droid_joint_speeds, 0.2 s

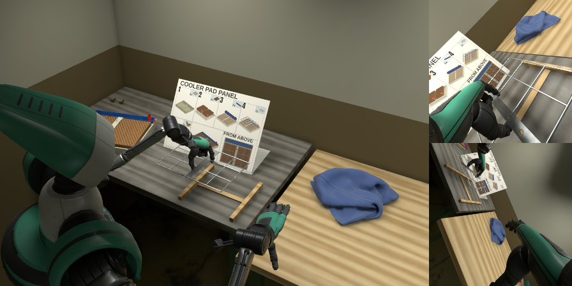R joints 31 64 -15 126 68 -54 -21, 513 -205 1031, 51 -1 -86, 50 82 28, 96, tips 15 -33 109, 21 127 110, 4 128 111, -12 128 107, -30 122 87. L joints 25 37 -2 110 30 -87 20, 538 335 920, 1 0 -100, -99 -13 -1, 43, tips 14 -12 124, 15 -95 126, 6 -45 63, -10 -42 56, -22 -42 51. Torso joints 251. Base. Camera -12 -905 1923, 36 75 -56, 90 -44 -1

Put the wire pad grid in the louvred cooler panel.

[0.00, 0.00, 0.00, 0.00, -0.01, 0.00, 0.01, 0.00, 0.000, 0.000, 0.000, 0.000, 0.000, 0.000, 0.000, 0.000, 0.000, 0.000, 0.000, 0.000, 0.000, 0.000, 0.000, -0.59, 0.32, 0.73, 0.09, 0.54, 0.16, -0.46, 0.71, 0.000, 0.000, 0.000, 0.000, 0.000, 0.000, 0.000, 0.000, 0.000, 0.000, 0.000, 0.000, 0.000, 0.000, 0.000, 0.000, 0.000, 0.000, 0.00]
